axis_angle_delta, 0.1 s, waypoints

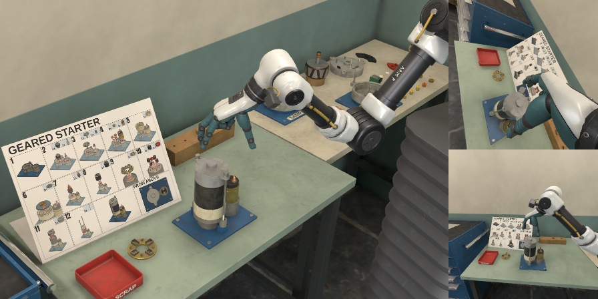R 527 -307 285, 0 0 -100, 87 -50 0, 96, tips 15 -12 123, 24 105 124, 6 106 125, -10 40 71, -22 38 64. Base. Camera 1203 754 1107, -44 -70 -56, -86 50 5

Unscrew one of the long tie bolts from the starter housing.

position: 0.0 0.0 -0.2; rotation: 0.04 0.03 -1.00 1.7; gripper: 8.3; thumb: 0.0 1.1 0.1; index: 0.0 -1.5 0.1; middle: 0.0 -1.2 0.0; ring: 0.0 0.1 -0.5; little: 0.0 0.0 -0.4
base: 0.0 0.0 0.0
